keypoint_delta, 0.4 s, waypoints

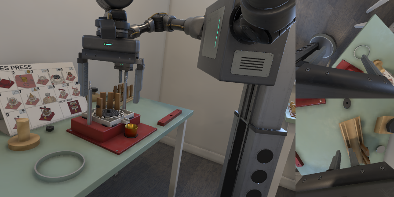R -135 251 1248, 0 100 0, -91 0 41, 25. L -74 117 430, 0 100 0, -99 0 15, 110. Base. Camera 1174, 2 27 96, 100 -9 0

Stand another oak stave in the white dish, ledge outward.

R511512556500499503498499497 L500500500 B500500500
